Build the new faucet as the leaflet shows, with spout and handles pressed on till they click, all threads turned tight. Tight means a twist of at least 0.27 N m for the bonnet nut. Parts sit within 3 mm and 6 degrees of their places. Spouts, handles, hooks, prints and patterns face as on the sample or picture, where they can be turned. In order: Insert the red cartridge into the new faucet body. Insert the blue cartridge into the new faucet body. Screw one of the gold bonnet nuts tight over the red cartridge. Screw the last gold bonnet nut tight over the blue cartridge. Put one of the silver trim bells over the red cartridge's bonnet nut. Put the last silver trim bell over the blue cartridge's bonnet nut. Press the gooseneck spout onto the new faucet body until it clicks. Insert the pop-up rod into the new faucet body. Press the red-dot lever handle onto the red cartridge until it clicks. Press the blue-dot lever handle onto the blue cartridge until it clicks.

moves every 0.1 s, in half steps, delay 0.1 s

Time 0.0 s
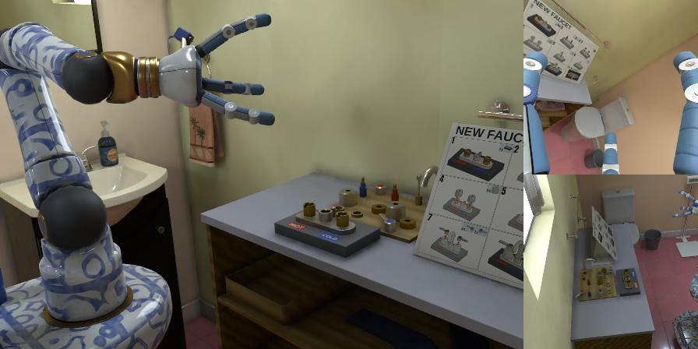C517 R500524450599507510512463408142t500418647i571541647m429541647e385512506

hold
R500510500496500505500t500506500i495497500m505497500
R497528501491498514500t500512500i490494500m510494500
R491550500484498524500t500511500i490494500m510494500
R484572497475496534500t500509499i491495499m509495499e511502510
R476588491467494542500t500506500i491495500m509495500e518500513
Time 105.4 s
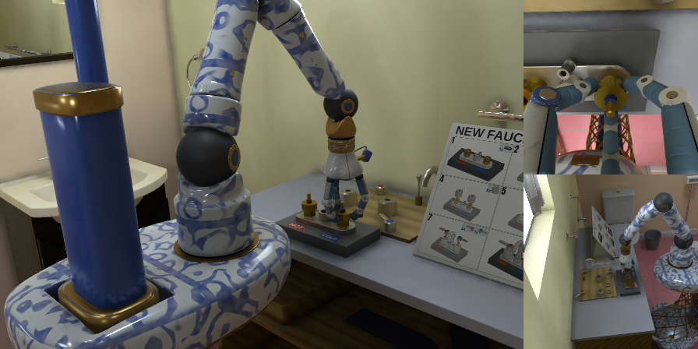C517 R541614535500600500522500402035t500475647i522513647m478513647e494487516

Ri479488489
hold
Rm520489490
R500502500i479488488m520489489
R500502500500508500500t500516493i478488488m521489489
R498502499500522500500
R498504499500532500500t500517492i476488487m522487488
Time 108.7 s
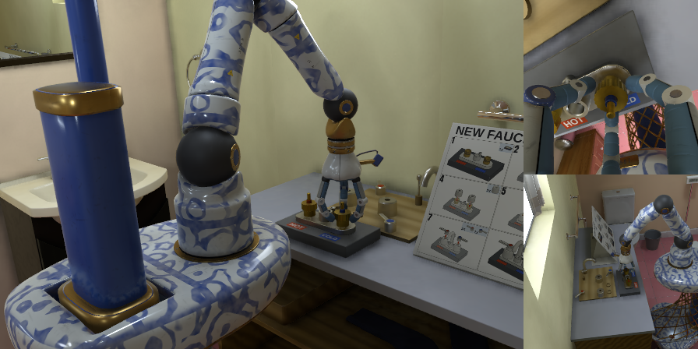C517 R541615535500600500477500403044t500470646i527515647m475516646e492488519

hold
R500498500
R500496500
R500496500500490500500
R500498500500464500500
R502502501500446500500
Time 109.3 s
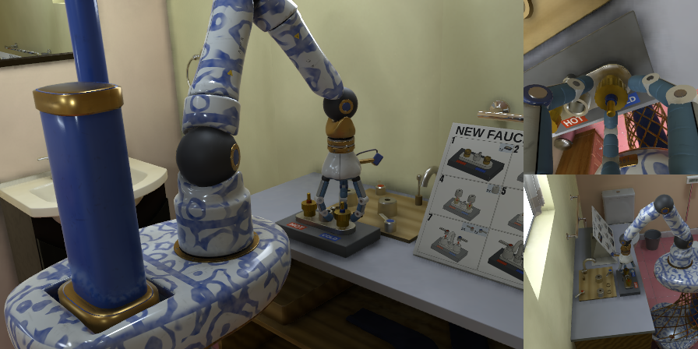C517 R541614535500600500484500401046t500469646i527515646m473516647e492488518

R503502499498442499500
R501500498498454499500
R500498500500476500500
hold
hold
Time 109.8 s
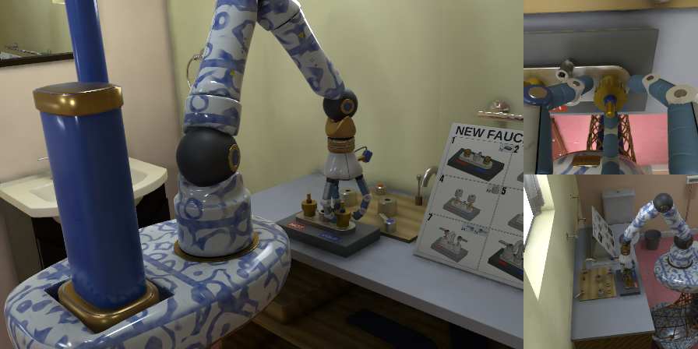C517 R541615535500600499522499402046t500469646i527515646m473516647e494487516

R500500500500500500500t500501500i499500500m501499500
Rt500504500i497498500m504497500
hold
Rt500504500i497498500m504498500
Rt500504500i497498500m504498500
Rt500504501i497498501m501500500
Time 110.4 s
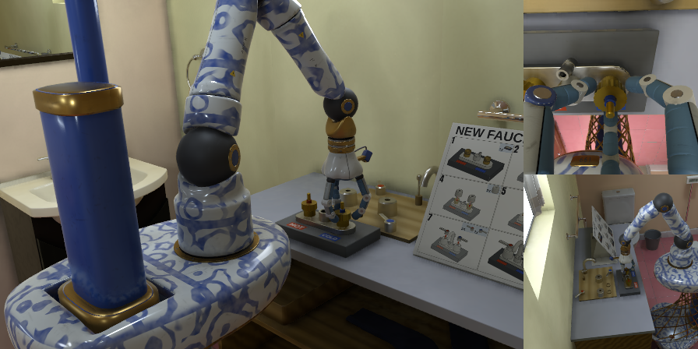C517 R541615535500600499522499402037t500474646i523513646m477513647e494487516

Rt500499501i497498501
R500500500t500499500i496498500
Rt500507497i493496497m509495497
Rt500515494i484491492m518490492
Rt500515494i484491491m518490491
R500500500t500516494i481489490m520489490
R500502500
R500504500500512500500
